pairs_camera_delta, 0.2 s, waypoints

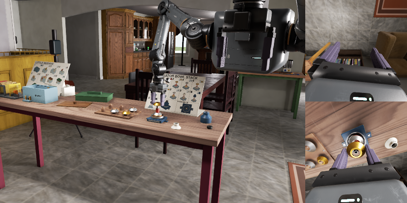R 31 10 1534, -2 97 24, 82 15 -55, 55. L 215 -91 604, -2 97 24, 82 16 -55, 94. Base. Camera 487, 2 -97 -24

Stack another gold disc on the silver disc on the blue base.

R: position x=-1 y=+28 z=+7 grip=-2 | L: position x=+0 y=+0 z=+0 | base forward=+0 left=+0 turn_left=+0.0
